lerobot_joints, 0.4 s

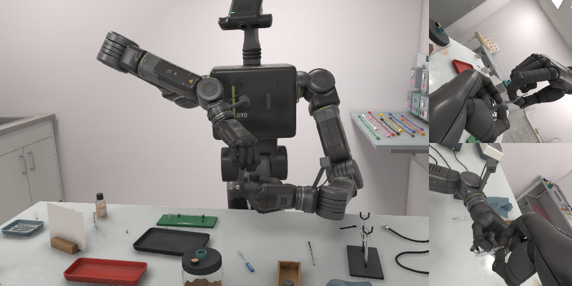R joints 123 33 -123 118 72 -37 56, 441 -45 190, 6 2 -100, 76 64 6, 0, tips 17 37 106, 19 54 108, 7 44 67, -10 40 60, -21 39 54. L joints 33 10 -27 74 118 -72 14, 433 -49 172, -67 -72 18, -73 68 0, 0, tips 18 -35 106, 19 -55 108, 7 -45 63, -10 -43 56, -22 -42 51. Torso joints 370. Base. Camera 1378 -68 502, -97 -5 -24, -4 100 -4
{"right_j1.pos": 122.9, "right_j2.pos": 33.0, "right_j3.pos": -123.5, "right_j4.pos": 117.6, "right_j5.pos": 72.4, "right_j6.pos": -36.9, "right_j7.pos": 56.2, "right_grip.pos": 0, "right_thumb_x.pos": 17.2, "right_thumb_y.pos": 36.6, "right_thumb_z.pos": 105.7, "right_index_x.pos": 18.8, "right_index_y.pos": 54.0, "right_index_z.pos": 107.8, "right_middle_x.pos": 6.9, "right_middle_y.pos": 43.7, "right_middle_z.pos": 67.3, "right_ring_x.pos": -9.5, "right_ring_y.pos": 39.9, "right_ring_z.pos": 59.9, "right_little_x.pos": -21.0, "right_little_y.pos": 39.3, "right_little_z.pos": 53.9, "left_j1.pos": 33.2, "left_j2.pos": 9.8, "left_j3.pos": -26.8, "left_j4.pos": 73.9, "left_j5.pos": 117.6, "left_j6.pos": -71.7, "left_j7.pos": 14.2, "left_grip.pos": 0, "left_thumb_x.pos": 18.0, "left_thumb_y.pos": -34.9, "left_thumb_z.pos": 106.3, "left_index_x.pos": 18.9, "left_index_y.pos": -54.5, "left_index_z.pos": 107.8, "left_middle_x.pos": 6.6, "left_middle_y.pos": -45.3, "left_middle_z.pos": 62.9, "left_ring_x.pos": -10.0, "left_ring_y.pos": -42.7, "left_ring_z.pos": 55.9, "left_little_x.pos": -22.0, "left_little_y.pos": -41.6, "left_little_z.pos": 50.5, "t1.pos": 369.8, "forward.pos": 0.0, "left.pos": 0.0, "turn_left.pos": 0.0}

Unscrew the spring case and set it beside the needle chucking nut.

{"right_j1.pos": 111.4, "right_j2.pos": 38.4, "right_j3.pos": -111.9, "right_j4.pos": 107.8, "right_j5.pos": 106.1, "right_j6.pos": -37.3, "right_j7.pos": -5.5, "right_grip.pos": 0, "right_thumb_x.pos": 18.4, "right_thumb_y.pos": 42.0, "right_thumb_z.pos": 102.9, "right_index_x.pos": 19.9, "right_index_y.pos": 47.6, "right_index_z.pos": 103.7, "right_middle_x.pos": 6.9, "right_middle_y.pos": 44.2, "right_middle_z.pos": 63.4, "right_ring_x.pos": -9.5, "right_ring_y.pos": 40.9, "right_ring_z.pos": 57.5, "right_little_x.pos": -21.0, "right_little_y.pos": 40.3, "right_little_z.pos": 51.5, "left_j1.pos": 33.4, "left_j2.pos": 9.8, "left_j3.pos": -26.8, "left_j4.pos": 73.7, "left_j5.pos": 117.6, "left_j6.pos": -71.8, "left_j7.pos": 14.2, "left_grip.pos": 0, "left_thumb_x.pos": 20.6, "left_thumb_y.pos": -55.3, "left_thumb_z.pos": 94.2, "left_index_x.pos": 24.1, "left_index_y.pos": -33.5, "left_index_z.pos": 89.8, "left_middle_x.pos": 6.6, "left_middle_y.pos": -45.4, "left_middle_z.pos": 63.0, "left_ring_x.pos": -10.5, "left_ring_y.pos": -42.2, "left_ring_z.pos": 56.5, "left_little_x.pos": -21.5, "left_little_y.pos": -41.6, "left_little_z.pos": 50.9, "t1.pos": 370.2, "forward.pos": 0.0, "left.pos": 0.0, "turn_left.pos": 0.0}
